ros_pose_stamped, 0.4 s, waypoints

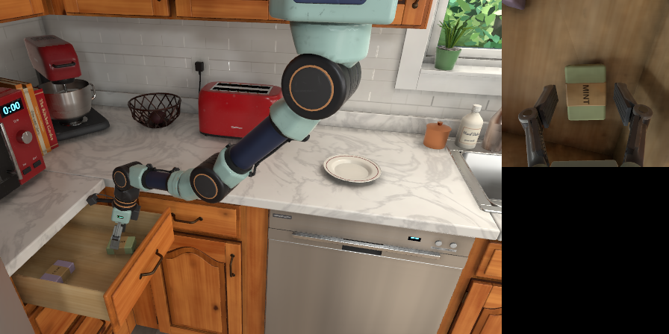R 578 -122 49, 29 9 -95, 28 -96 0, 70. Camera -15 637 800, 19 -85 -50, -98 -22 1
pose: {position: {x: 0.5779, y: -0.1216, z: 0.0487}, orientation: {x: -0.978, y: -0.139, z: -0.154, w: 0.024}}
gripper: {position: 0.0701}

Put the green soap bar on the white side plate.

pose: {position: {x: 0.5777, y: -0.1214, z: 0.0210}, orientation: {x: -0.977, y: -0.137, z: -0.159, w: 0.022}}
